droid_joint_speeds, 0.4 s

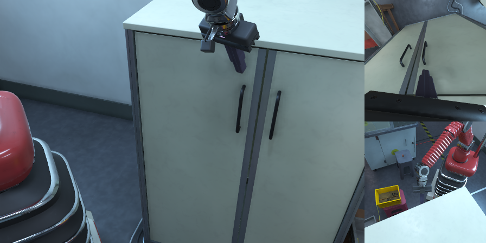R joints 23 31 89 35 43 -71, 710 -196 948, 49 23 -84, -42 91 0, 0. Camera 204 -871 1364, 36 73 -58, 90 -44 0

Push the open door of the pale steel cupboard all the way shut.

[0.24, -0.17, 0.13, 0.01, 0.15, -0.20, 0.69]
